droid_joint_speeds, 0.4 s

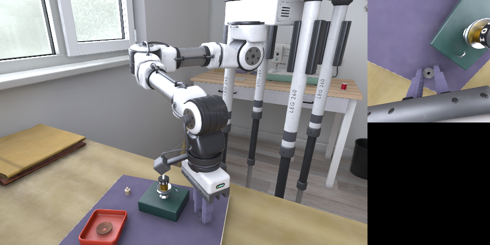R joints 23 91 -98 103 90 -82 -86, 682 237 28, -1 0 -100, -25 -97 0, 22. Torso joints 584. Camera 973 508 399, -61 -70 -38, -75 66 0

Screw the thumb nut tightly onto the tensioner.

[0.07, 0.11, 0.18, 0.03, 0.14, -0.16, -0.80, 0.85, 0.003]
